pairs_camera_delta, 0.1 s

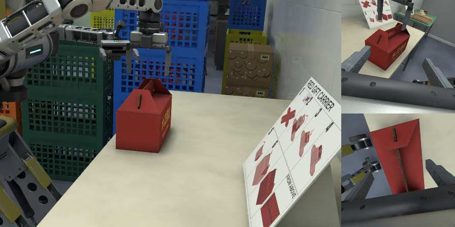R -72 -136 1369, -5 96 28, 99 8 -12, 110. L -179 -204 1561, 29 48 -83, -95 4 -31, 110. Base. Camera 1266, 5 -96 -28

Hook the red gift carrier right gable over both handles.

R: position x=-20 y=-17 z=-41 rotation rx=+0.0 ry=+0.0 rz=+0.1 | L: position x=-1 y=-1 z=-1 rotation rx=+0.1 ry=+0.0 rz=+0.0 | base forward=+0 left=+0 turn_left=+0.0
